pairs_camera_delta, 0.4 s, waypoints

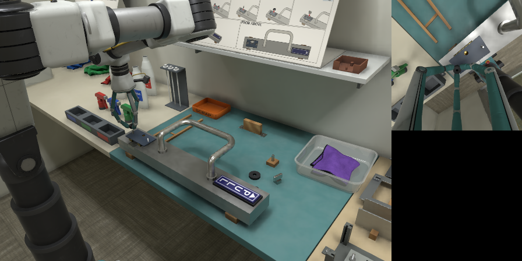R -237 -21 1143, 7 85 52, -39 50 -77, 15, tips 0 -14 199, 13 8 199, -12 7 199. Base. Camera 672, -8 -85 -52

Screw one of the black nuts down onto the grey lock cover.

position x=+1 y=+10 z=+6 rotation rx=-0.2 ry=-2.0 rz=-1.1 grip=-14 thumb thumb_x=+0 thumb_y=+12 thumb_z=-4 index index_x=-20 index_y=-10 index_z=-8 middle middle_x=+17 middle_y=-8 middle_z=-6 | base forward=-1 left=+0 turn_left=+0.0
